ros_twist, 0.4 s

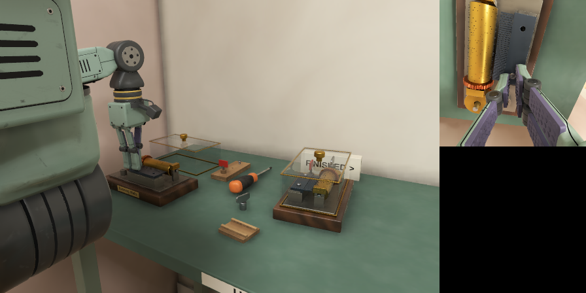R 630 264 896, -1 0 -100, -100 -4 1, 8. Base. Camera 80 -282 1143, 84 47 -28, 48 -88 -3

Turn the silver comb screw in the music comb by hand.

twist: {linear: {x: 0.011, y: -0.006, z: 0.000}, angular: {x: 0.00, y: 0.00, z: -2.24}}
gripper: {position: 0.000}
cmd_vel: {linear: {x: 0.000, y: 0.000}, angular: {z: 0.000}}
